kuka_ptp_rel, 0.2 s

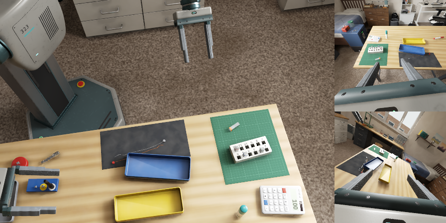R joints -33 60 51 126 100 -48 136, 501 -462 216, 81 49 -33, 58 -74 34, 128. L joints 61 43 -36 108 -101 75 6, 692 163 244, 48 -63 -61, -74 -67 10, 79. Torso joints 604. Camera 963 -528 1221, -24 40 -88, 89 46 -4

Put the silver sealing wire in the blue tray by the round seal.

L: PTP_REL {A1 1.41, A2 -3.51, A3 -3.83, A4 3.39, A5 -9.39, A6 4.18, A7 13.72}
L: GRIP(70.8)
